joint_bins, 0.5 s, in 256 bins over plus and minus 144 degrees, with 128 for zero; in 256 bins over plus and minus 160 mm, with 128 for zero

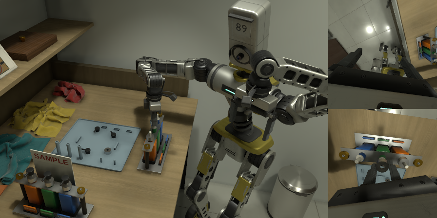R joints 73 62 -63 128 -89 104 -82, 341 -236 188, 0 0 -100, 56 83 0, 32. L joints 155 43 -122 93 -46 105 -137, 370 236 443, 0 0 -100, 0 -100 0, 110. Torso joints 429. Base. Camera 1060 587 977, -57 -61 -55, -74 67 4

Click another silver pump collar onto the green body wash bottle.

126 128 127 128 126 127 128 59 128 128 128 128 128 128 128 255 128 128 128 128
